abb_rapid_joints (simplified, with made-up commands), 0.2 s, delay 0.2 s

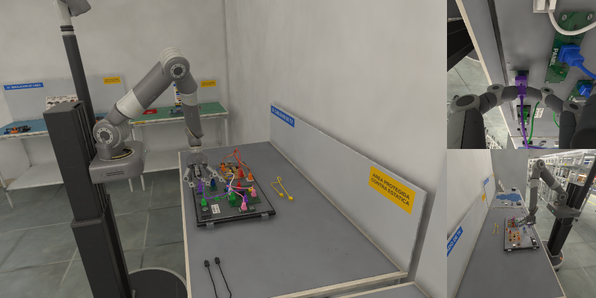R joints 18 45 40 133 -87 55 74, 406 40 70, -3 -31 -95, 99 -11 0, 10, tips 0 -18 157, 30 126 156, 0 15 160, -30 126 156. Torso joints 882. Base. Camera 302 -1188 739, 18 92 -36, 98 -21 -6
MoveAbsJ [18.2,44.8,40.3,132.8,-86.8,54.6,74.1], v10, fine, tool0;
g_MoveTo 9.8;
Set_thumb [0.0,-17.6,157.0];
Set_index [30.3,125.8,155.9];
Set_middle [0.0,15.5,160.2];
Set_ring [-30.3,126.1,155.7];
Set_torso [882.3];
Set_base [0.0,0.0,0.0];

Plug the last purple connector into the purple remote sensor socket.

MoveAbsJ [17.7,45.5,39.5,132.7,-87.8,54.2,74.7], v20, fine, tool0;
g_MoveTo 0.0;
Set_thumb [0.0,-5.5,150.7];
Set_index [30.3,125.9,155.8];
Set_middle [0.0,-6.6,147.0];
Set_ring [-30.3,126.1,155.9];
